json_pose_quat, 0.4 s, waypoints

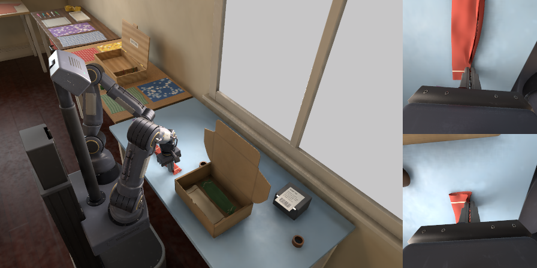R 336 -80 13, 8 1 -100, -100 -5 -8, 2. L 330 99 13, 7 0 -100, -100 -5 -7, 2. Base. Camera -150 -978 1070, 46 62 -63, 82 -57 3
{"right": {"position": [0.336, -0.080, 0.013], "rotation": [0.029, -0.724, 0.689, -0.026], "gripper": 0.002}, "left": {"position": [0.330, 0.099, 0.013], "rotation": [0.026, -0.725, 0.688, -0.027], "gripper": 0.002}, "base": [0.000, 0.000, 0.000]}

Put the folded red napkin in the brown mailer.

{"right": {"position": [0.375, -0.082, 0.163], "rotation": [0.001, -0.713, 0.702, -0.001], "gripper": 0.003}, "left": {"position": [0.371, 0.097, 0.164], "rotation": [0.000, -0.714, 0.700, 0.001], "gripper": 0.003}}
